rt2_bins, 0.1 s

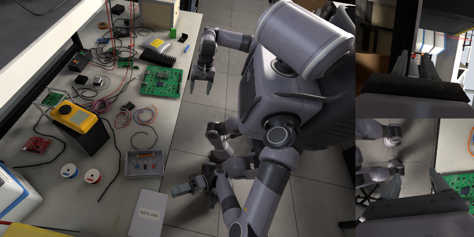R 327 -48 902, -3 20 -98, 99 17 0, 70. L 348 405 768, 88 48 -1, 1 -1 100, 36. Camera 355 573 1536, 6 -56 -82, -98 -20 7

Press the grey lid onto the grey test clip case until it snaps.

0 128 128 128 128 128 128 66 128 128 128 128 128 128 157
